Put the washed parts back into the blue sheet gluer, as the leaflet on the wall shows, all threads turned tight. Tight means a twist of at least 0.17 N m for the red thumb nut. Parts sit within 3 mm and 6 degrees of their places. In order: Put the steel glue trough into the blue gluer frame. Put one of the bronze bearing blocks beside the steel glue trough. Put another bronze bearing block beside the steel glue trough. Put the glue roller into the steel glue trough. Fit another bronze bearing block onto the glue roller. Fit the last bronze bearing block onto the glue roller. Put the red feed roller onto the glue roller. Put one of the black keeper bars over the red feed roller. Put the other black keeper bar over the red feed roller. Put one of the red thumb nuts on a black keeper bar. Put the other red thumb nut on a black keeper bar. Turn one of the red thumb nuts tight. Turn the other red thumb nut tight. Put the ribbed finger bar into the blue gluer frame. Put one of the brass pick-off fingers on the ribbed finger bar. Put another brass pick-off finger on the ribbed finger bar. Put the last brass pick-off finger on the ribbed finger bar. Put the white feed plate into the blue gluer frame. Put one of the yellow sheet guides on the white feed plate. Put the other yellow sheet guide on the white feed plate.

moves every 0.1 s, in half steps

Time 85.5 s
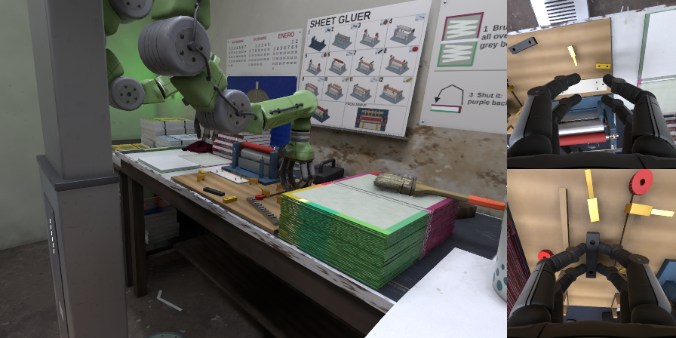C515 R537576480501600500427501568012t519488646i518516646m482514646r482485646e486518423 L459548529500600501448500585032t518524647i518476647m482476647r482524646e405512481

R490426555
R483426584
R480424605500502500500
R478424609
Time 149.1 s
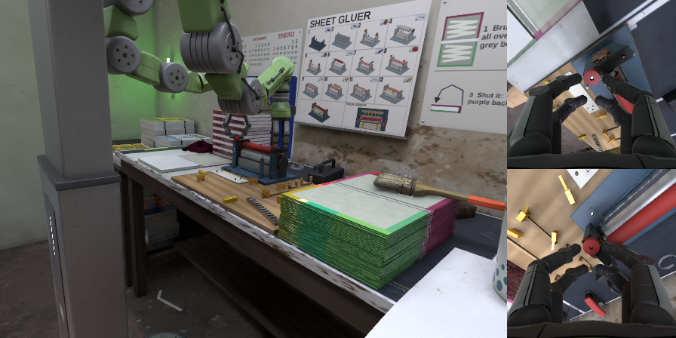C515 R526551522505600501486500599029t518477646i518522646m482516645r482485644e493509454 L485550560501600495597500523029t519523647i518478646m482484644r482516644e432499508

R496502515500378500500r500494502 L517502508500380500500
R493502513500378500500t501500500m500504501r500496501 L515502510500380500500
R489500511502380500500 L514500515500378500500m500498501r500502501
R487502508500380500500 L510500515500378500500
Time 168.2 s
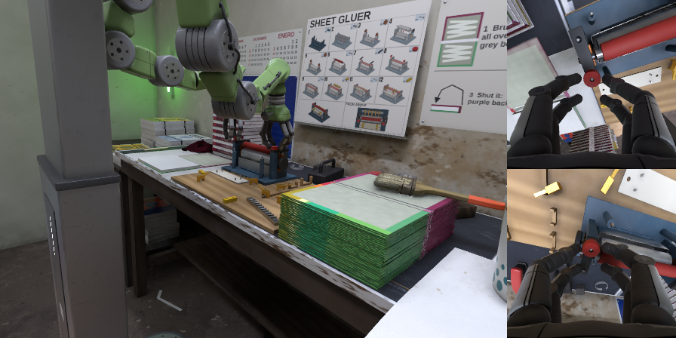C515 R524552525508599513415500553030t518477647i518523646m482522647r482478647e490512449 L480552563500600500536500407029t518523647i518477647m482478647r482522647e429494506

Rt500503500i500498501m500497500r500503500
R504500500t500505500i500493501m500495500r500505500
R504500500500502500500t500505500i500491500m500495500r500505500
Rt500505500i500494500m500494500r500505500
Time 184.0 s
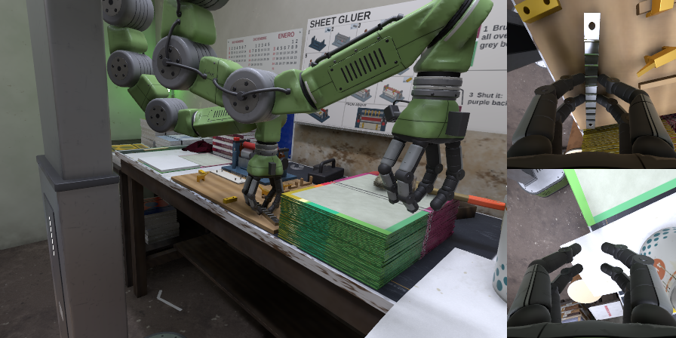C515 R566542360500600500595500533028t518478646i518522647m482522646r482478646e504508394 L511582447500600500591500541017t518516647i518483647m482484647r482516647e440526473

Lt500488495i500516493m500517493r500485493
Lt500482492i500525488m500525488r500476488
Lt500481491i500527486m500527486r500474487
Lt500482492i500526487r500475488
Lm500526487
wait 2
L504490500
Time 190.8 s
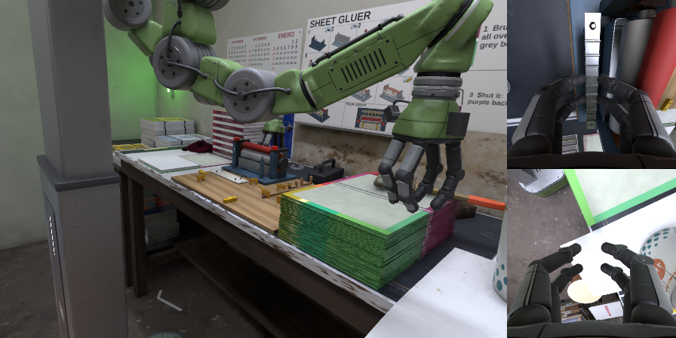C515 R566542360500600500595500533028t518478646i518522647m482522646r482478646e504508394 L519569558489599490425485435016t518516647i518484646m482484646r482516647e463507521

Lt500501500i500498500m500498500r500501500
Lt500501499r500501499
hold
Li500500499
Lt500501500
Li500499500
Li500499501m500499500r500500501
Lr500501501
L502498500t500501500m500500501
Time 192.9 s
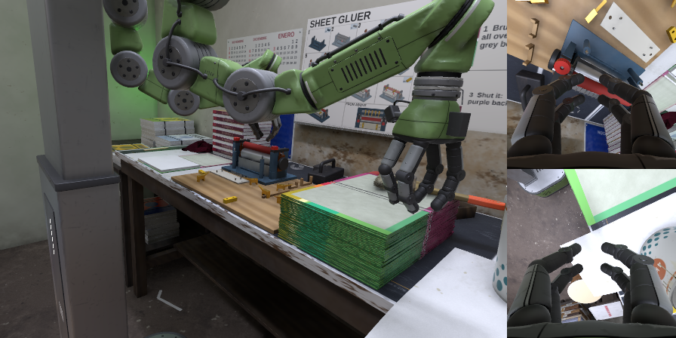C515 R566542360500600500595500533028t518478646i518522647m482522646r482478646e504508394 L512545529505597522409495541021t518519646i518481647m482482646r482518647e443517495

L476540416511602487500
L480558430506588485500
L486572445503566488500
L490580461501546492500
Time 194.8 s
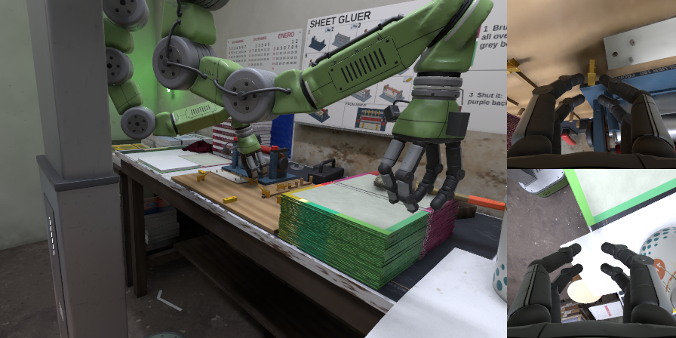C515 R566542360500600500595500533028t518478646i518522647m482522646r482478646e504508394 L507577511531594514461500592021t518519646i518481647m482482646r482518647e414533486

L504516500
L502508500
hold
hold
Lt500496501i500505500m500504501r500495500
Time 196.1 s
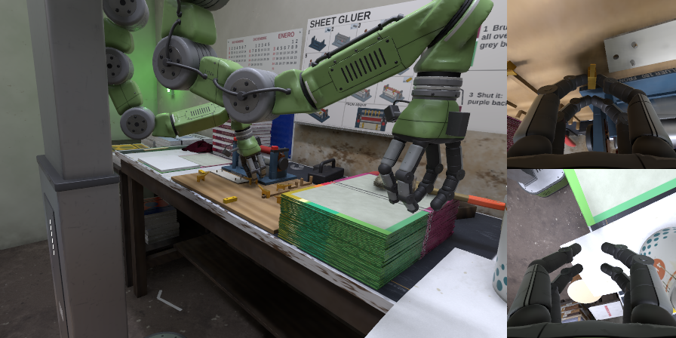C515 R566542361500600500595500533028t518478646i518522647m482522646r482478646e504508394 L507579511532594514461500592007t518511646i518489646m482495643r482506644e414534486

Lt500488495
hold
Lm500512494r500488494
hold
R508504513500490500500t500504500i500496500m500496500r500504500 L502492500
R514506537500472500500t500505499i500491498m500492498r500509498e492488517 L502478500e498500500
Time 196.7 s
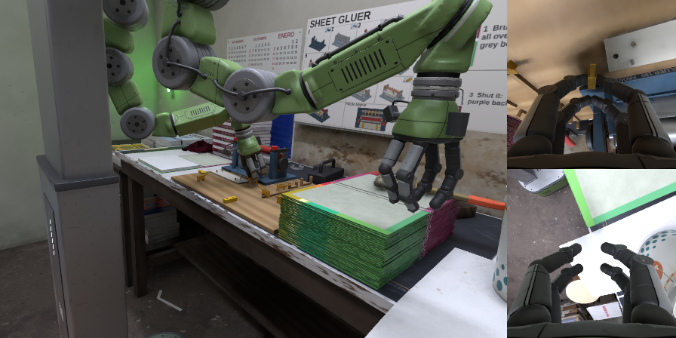C515 R567543362500600500593500537025t518480646i518521646m482521646r482479646e504508394 L507577511532594514461500592007t518511646i518489646m482494644r482505644e414534486

R524508568498446500500t500501500i500498500m500498500r500502500e487480530 L504456502e506496501
R535510597498422498500t500503500i500496499m500496499r500504499 L504434502
R543510616498408496500t500511496i500485494m500485494r500515494e495488541 L504418502e510494503
R544512624498404496500t500501500i500498500m500498500r500502500 L504412504
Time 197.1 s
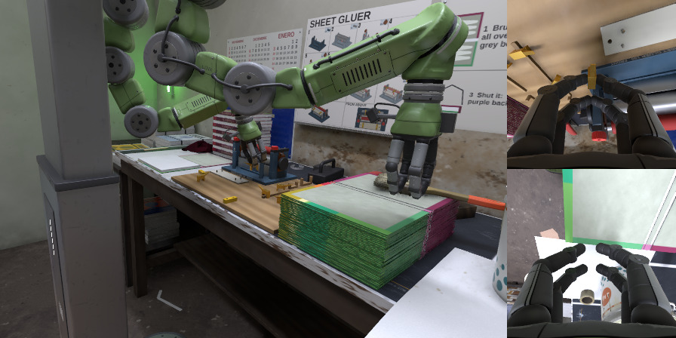C515 R573544382502600499559500581007t518487644i518510643m482511643r482490643e502505401 L507563512532594514461500592007t518511646i518489646m482494644r482505644e417532486

R538512627500406496500t500498501i500504502m500504502r500496502 L512406517500496502500
R530512627500406496500 L522402536500492502500
R522510628502408496500 L530412553500488502500
R515510631502408496500 L536434566500484502500
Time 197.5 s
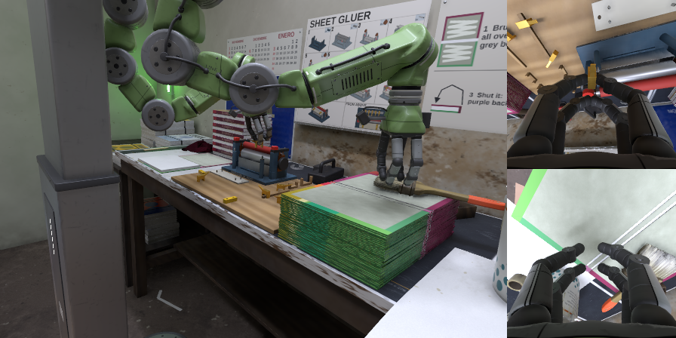C515 R579546409505600500497500600019t518483646i518518647m482518647r482482647e503505408 L511545520531594516455500589007t518511646i518489646m482494644r482505644e428527490

R505510632502412496500 L541466580500480504500
R497512631504412496500 L547492597500478504500
R488514628504414498500 L552508609502476502500
R478518627504414498500e487496530 L555516613502474502500
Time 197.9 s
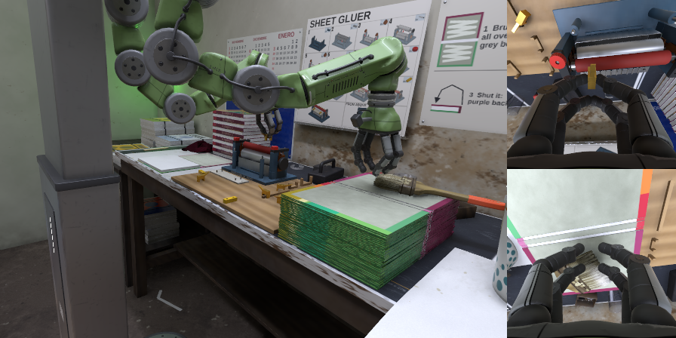C515 R577548436506600504439500579019t518483646i518518647m482518647r482482647e502505415 L520543540526595520442498581007t518511646i518489646m482494644r482505644e442522498

R467524622504416498500e483502526 L549522597502476502500
R458526613506420497500e483512526 L536530570502482502500e530482531
R441526599506422499500e472516517 L521546542502490500500e508494513
R418524580506422499500e454510505 L512560517e492508499
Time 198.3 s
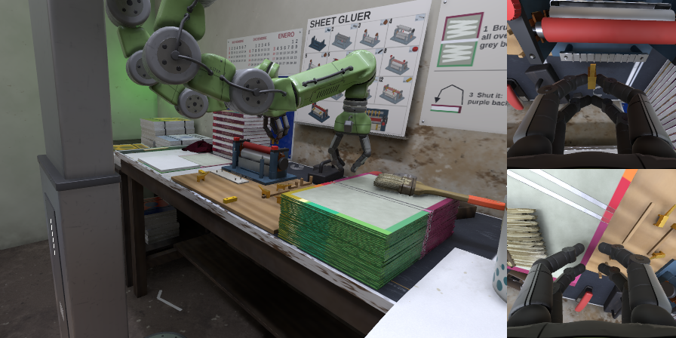C515 R567553459503600509406500533019t518483646i518518647m482518647r482482647e498506420 L526550554522595523433497574007t518511646i518489646m482494644r482505644e450518505

R396530558504420500500 L502568500e485524494
R386528541506420499500 L500556496e485520492
R383532537506416501500 L502536496e489512495
R386536545504412504500 L504518498e496506496
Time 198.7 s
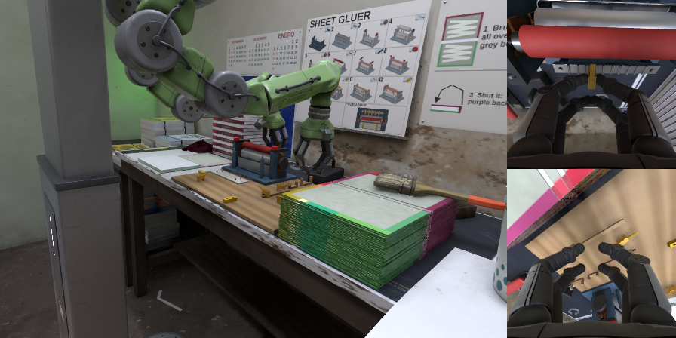C515 R543559468497599513403501475019t518483646i518518647m482518647r482482647e485509417 L526559553522595524433497574007t518511646i518489646m482494644r482505644e447521504

R402538563504406504500e476514499 Le496502498
R427540583504402504500
R449540600505400506500
R462540609503400506500
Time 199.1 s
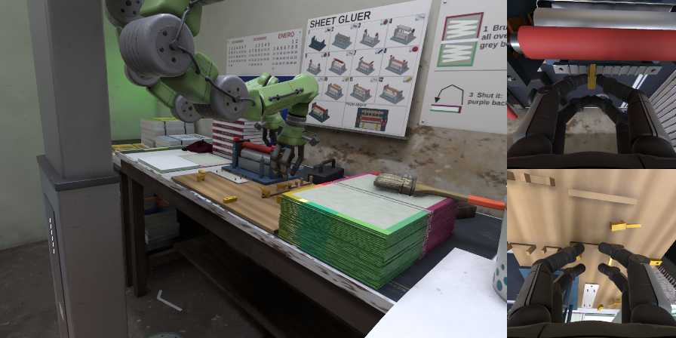C515 R527567486487599509442500418019t518483646i518518647m482518647r482482647e484510421 L526560553523594524433497574007t518511646i518489646m482494644r482505644e447521504

R472538596502416504500
R485538562502446502500
R493530529502474502500
R501516508502490502500
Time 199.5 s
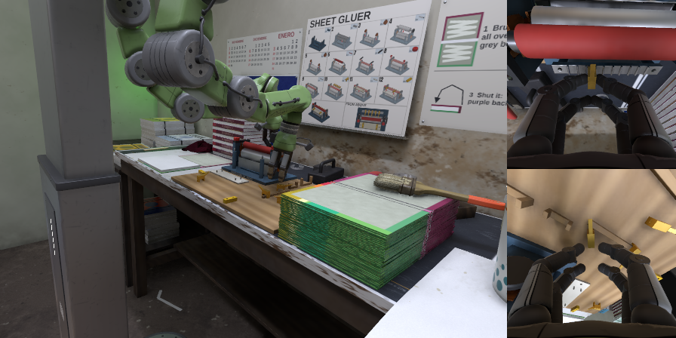C515 R523573497483598504474499403019t518483646i518518647m482518647r482482647e490510432 L526560554523595524433497574007t518511646i518489646m482494644r482505644e447522504

hold
hold
hold
hold
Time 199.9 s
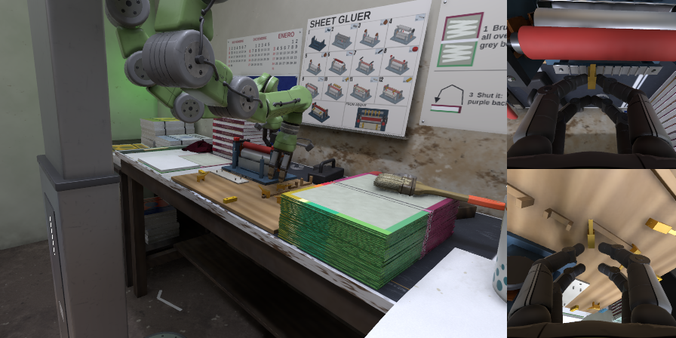C515 R524573497483598504474500403019t518483646i518518647m482518647r482482647e490510432 L526560553523594524433497574007t518511646i518489646m482494644r482505644e447522504

hold
hold
hold
L502508498500498500500
L504514500
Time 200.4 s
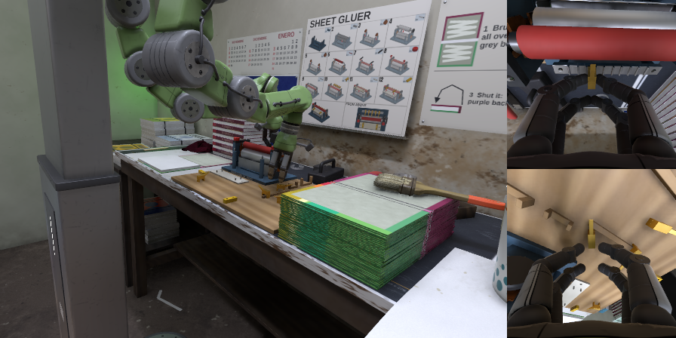C515 R524573497483598504474500403019t518483646i518518647m482518647r482482647e490510432 L526560553523594524433497574007t518511646i518489646m482494644r482505644e447522504

L502518500
L502518500500500498500
L502518500
L502514500t500487494i500517492
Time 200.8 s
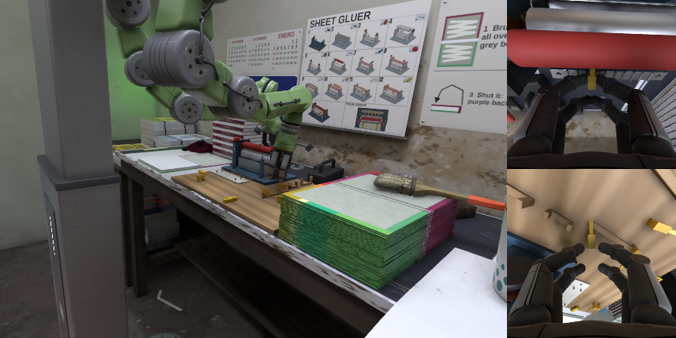C515 R524573497483598504474500403019t518483646i518518647m482518647r482482647e490510432 L526564553523594524432498574007t518511646i518489646m482494644r482505644e446523503

hold
hold
L502502500
hold
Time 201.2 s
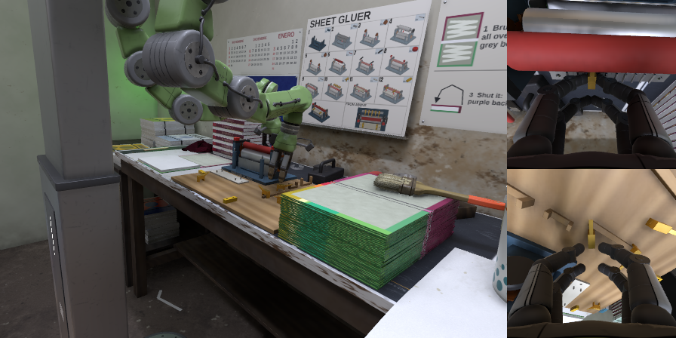C515 R524573497483598504474500403019t518483646i518518647m482518647r482482647e490510432 L526564553523594524433498574007t518511646i518489646m482494644r482505644e446523503

R502504500 Lt500491496i500513495m500509496r500491496
R500514500502502500500 Lt500497499i500505499m500503499r500497499
R500526498 Lt500501500i500499500m500499500r500501500
R500530498 Lt500501500m500499500r500501500
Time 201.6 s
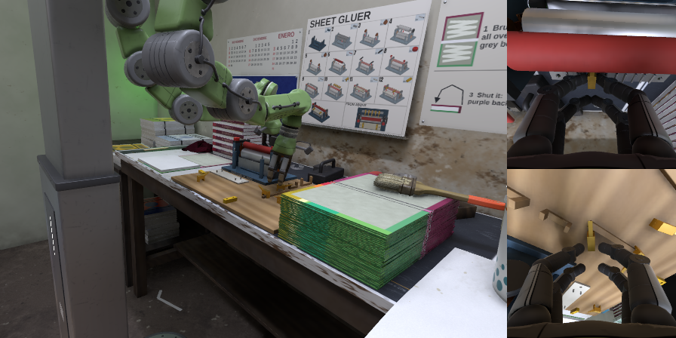C515 R523577497483598505473500404019t518483646i518518647m482518647r482482647e489511431 L526564554523594524432498574010t518513646i518487646m482493644r482507644e446523503

R504526500 Lt500501500i500499500m500499500r500501500
R502516500
R502508500 Li500500499
hold
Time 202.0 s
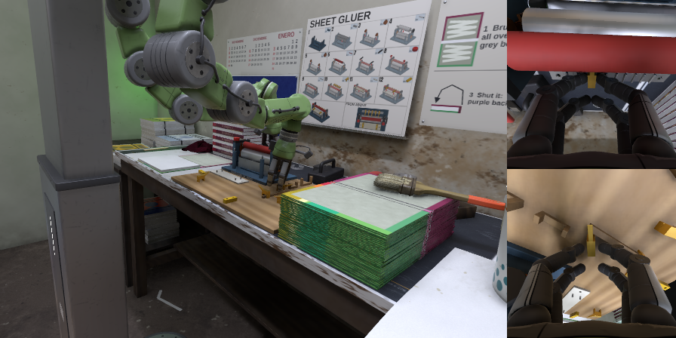C515 R523579497483598505473500404019t518483646i518518647m482518647r482482647e490513431 L526564554523594524432498574011t518514646i518486646m482492644r482507644e446523503

hold
L504500500
L504498500
hold
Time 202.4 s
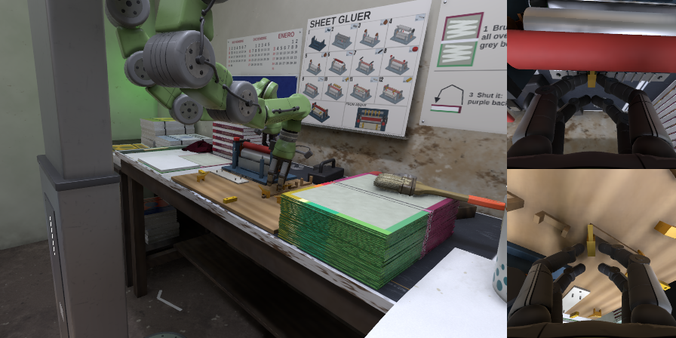C515 R523579497483598505473501404019t518483646i518518647m482518647r482482647e490513431 L526564554523594524432498574011t518514646i518486645m482492644r482507644e446523503

hold
Lt500500499
hold
Rt500502500i500497500m500497500r500503500
Rt500504500i500495500m500495500r500505500
Rt500504500i500495500m500495500r500505500
Rt500504500i500495500m500495500r500505500
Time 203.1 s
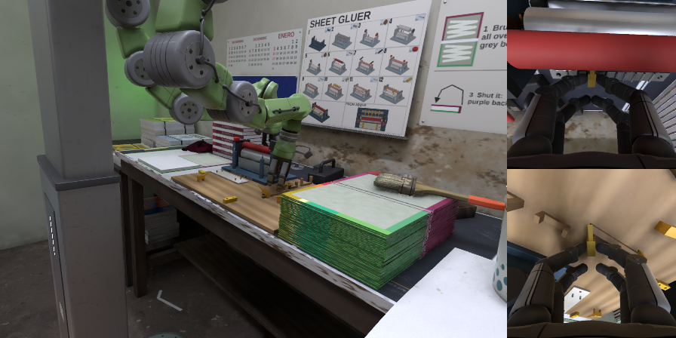C515 R523579497483598505473501404011t518486646i518514647m482514647r482486647e490513431 L526564553523594524432498574011t518514645i518486645m482492644r482507644e446523503

Ri500498500m500498500r500502500
Rt500504498i500493497m500493497r500507497
Rt500509496i500486494m500487494r500513494
Rt500513494i500480490m500481491r500519491
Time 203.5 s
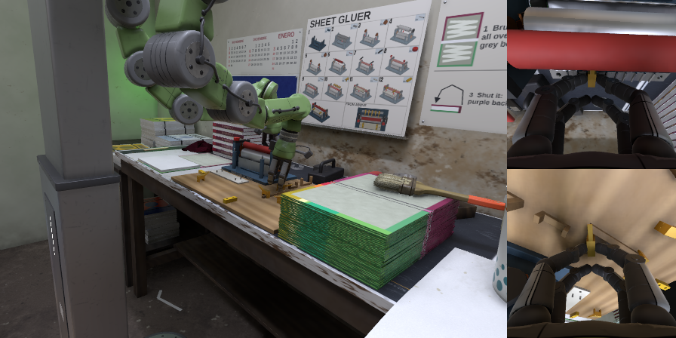C515 R523579497483598505473501404007t518488646i518512646m482506644r482494644e490513431 L526564554523594524432498574011t518514645i518486645m482492644r482507644e446523503

Rm500486493r500514493
Ri500481491m500487494r500513494
hold
Rt500513495
hold
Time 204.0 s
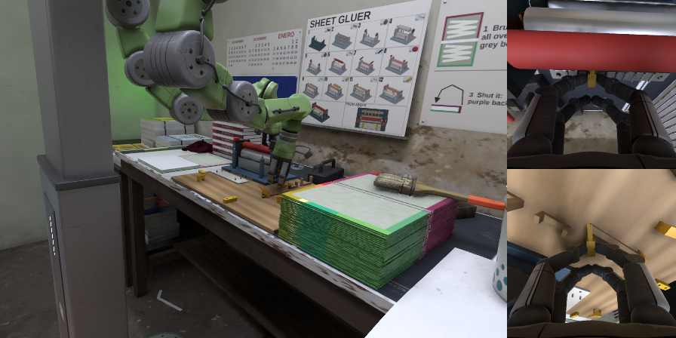C515 R523579497483598505473501404006t518488646i518511646m482506644r482494644e490513431 L526564554523594524432498574011t518514645i518486645m482492644r482507644e446523503

hold
hold
L502476500t500503501i500497501m500497500r500503500
L500450498500504502500
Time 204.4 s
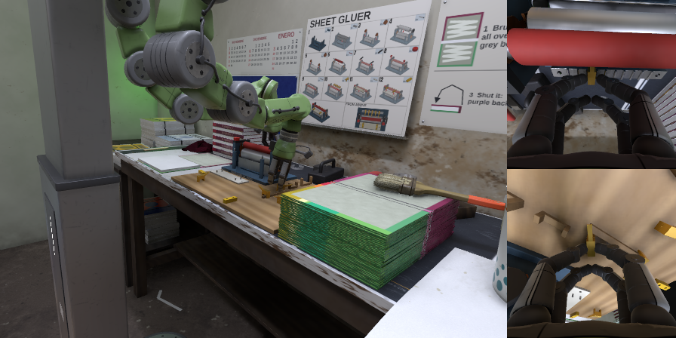C515 R523579497483598505473501404006t518489646i518511646m482506644r482494644e490513431 L526561553524594524433498574014t518515646i518485646m482491644r482508644e446522504

L485428490498522502500t500502500m500495500r500506500
R502500498 L465428478496542504500t500501500i500498500m500494501r500506501
R502488500 L446448468495566507500t500501500m500494502r500506502
R502470502502504500500 L433474457495584509500m500495502r500505502
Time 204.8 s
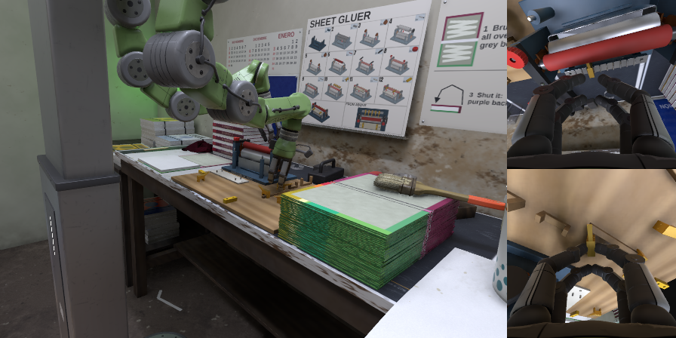C515 R523577497483598505473501404006t518489646i518511646m482506644r482495644e489512431 L518549548527595513462498592018t518517646i518483646m482485646r482515646e443521504

R506440515500520500500 L420494451495600513500i500499500
R507414529496538500500 L413504445498610514500t500501501
R511392545496554502500 L411520444500614514500m500499500
R512388553494564503500 L411534442502616514500r500501500
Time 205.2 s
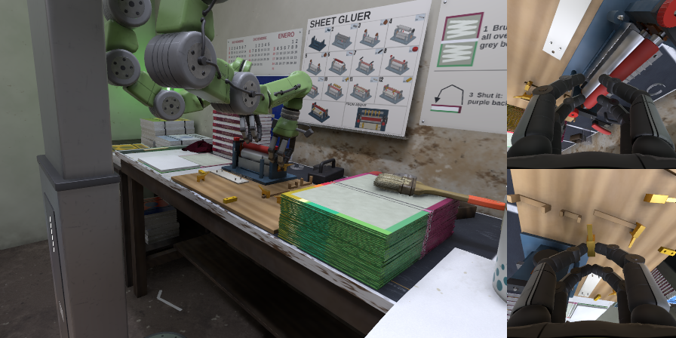C515 R525559504485598509446499416006t518489646i518511646m482506644r482495644e491508434 L499550537521598494535498593019t518518647i518483646m482483646r482517646e431520500

R515394559494572505500 L409542440506616513500
R515412563494576505500 L409544440508616513500
R516444569495586507500 L409546440509616511500
R515470577497594508500 L408546438509618509500
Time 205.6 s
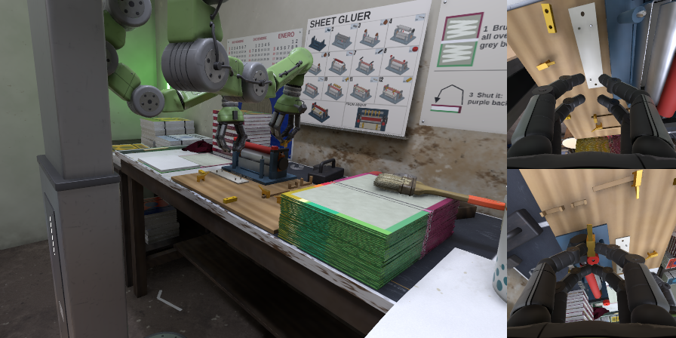C515 R527543517487598513409494459006t518489646i518511646m482506644r482495644e496501444 L480559525506599489593498538020t518518647i518482646m482482646r482518646e418517490

R517490581497598508500 L408544438511616507500
R517498583499600508500e514496553 L411544440512614503500
R517506583501600508500 L411544442512612499500
R517516581503600508500 L415544445510604499500
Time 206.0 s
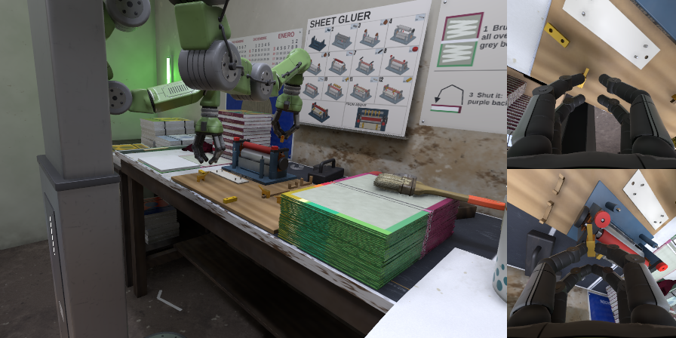C515 R530543534493598518404488527006t518489646i518511646m482506644r482495644e500500456 L461567513500600497591499460020t518518647i518482646m482482646r482518646e398515478

R517528581505600508500 L439540459508576499500
R515540577505594508500 L469536477504542500500
R512558555505568506500t500513494i500482492 L491524491500518500500
R509568529504536502500 Le495536494
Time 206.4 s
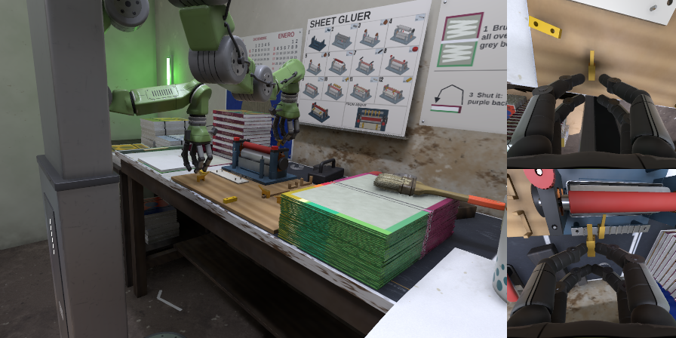C515 R533551548500598522434484573006t518489646i518511646m482506644r482495644e501501465 L454573509500600500576500435020t518518647i518482646m482482646r482518646e387514473

R505568509
R504552500 Le500530496
R502530498502500500500e498508496 Le500526498
R502514498
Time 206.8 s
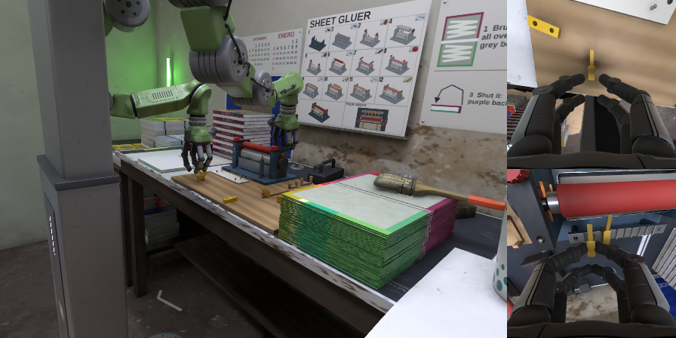C515 R533560548501597523436483575006t518489646i518511646m482506644r482495644e500504464 L454573508500600500576500435020t518518647i518482646m482482646r482518646e387518473

R502504500
hold
hold
L502502500
hold
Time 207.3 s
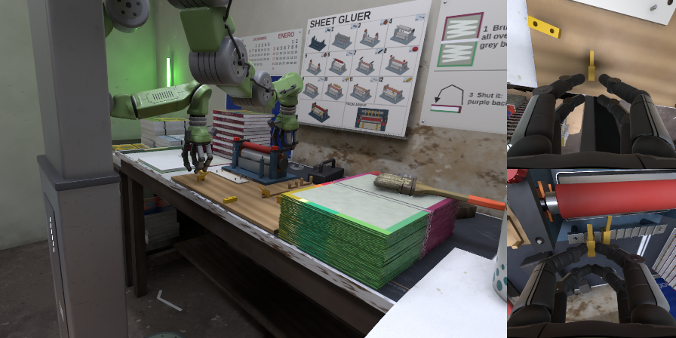C515 R533560548501597523436483575006t518489646i518511646m482506644r482495644e500504464 L454573509500600500576500436020t518518647i518482646m482482646r482518646e387519473

hold
hold
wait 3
R502510498498500500500
R500516498496500500500
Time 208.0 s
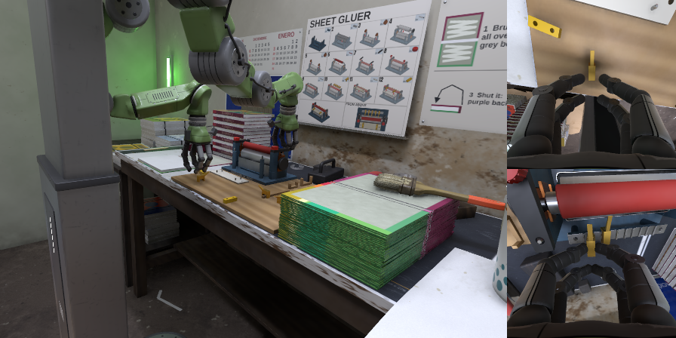C515 R533561548501597523436483575006t518489646i518511646m482506644r482495644e500504464 L454573509500600500576500436020t518518647i518482646m482482646r482518646e387519473

R500522498496500500500
R502522500
R504520498
R504512498
